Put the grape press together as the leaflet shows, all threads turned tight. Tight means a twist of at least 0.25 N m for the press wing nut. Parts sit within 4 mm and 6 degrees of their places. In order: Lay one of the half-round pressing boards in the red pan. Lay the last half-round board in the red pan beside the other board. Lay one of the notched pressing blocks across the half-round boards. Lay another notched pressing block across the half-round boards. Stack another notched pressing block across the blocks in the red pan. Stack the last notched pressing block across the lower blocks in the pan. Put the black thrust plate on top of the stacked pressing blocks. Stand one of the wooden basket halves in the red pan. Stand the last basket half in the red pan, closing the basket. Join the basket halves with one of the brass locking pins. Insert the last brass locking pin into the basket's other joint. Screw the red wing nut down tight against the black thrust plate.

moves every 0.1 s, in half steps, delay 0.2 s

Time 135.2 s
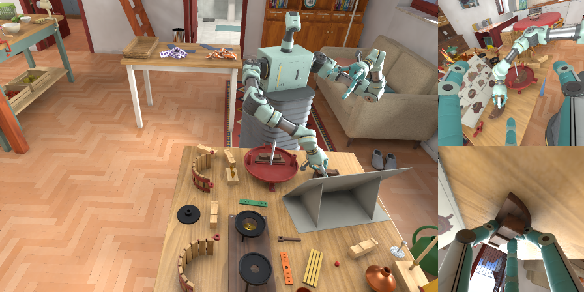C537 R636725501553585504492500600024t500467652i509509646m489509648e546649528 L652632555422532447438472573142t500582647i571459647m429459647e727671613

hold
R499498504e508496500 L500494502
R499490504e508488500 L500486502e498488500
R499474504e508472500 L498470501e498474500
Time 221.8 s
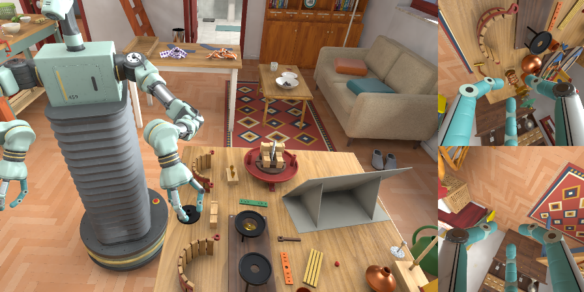C537 R333679394482580442598509482040t500466646i520511647m477514646e277614415 L488659377534583455587491548040t500535647i519489646m477487646e479637468

B546491554
B543491550
B539491547
B536492542
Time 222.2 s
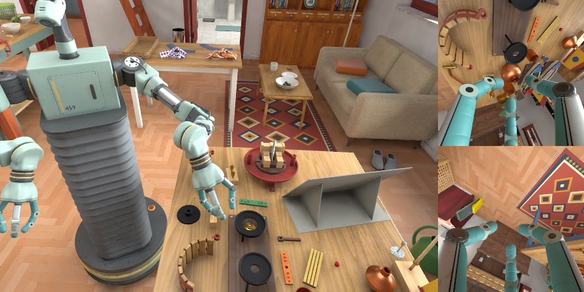C537 R357679370492580440600509498040t500466646i520511647m477514646e299614382 L513659380541583461578491562040t500535647i519489646m477487646e488637468

B532493538
B528494533
B523494528
B519495522
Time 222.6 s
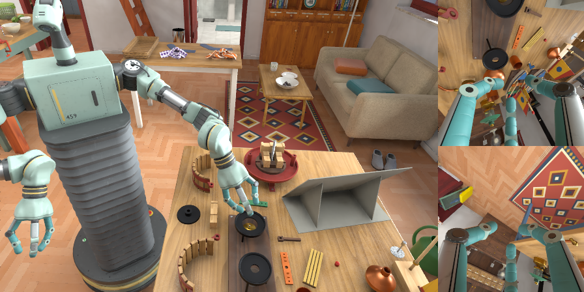C537 R377679356499580440599509510040t500466646i520511647m477514646e318614360 L531659384545583467570491571040t500535647i519489646m477487646e496637469

B515497517
B510498512
B505499506
hold
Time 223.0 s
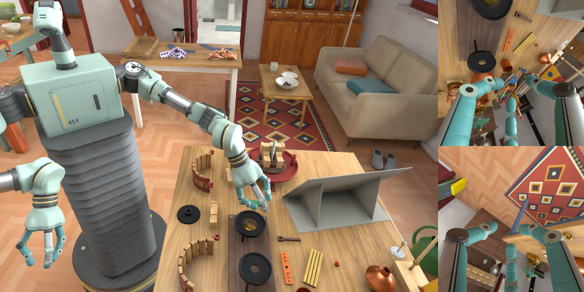C537 R389679349503580440598509517040t500466646i520511647m477514646e330614349 L540659388547583470565491576040t500535647i519489646m477487646e500637470

hold
hold
hold
hold
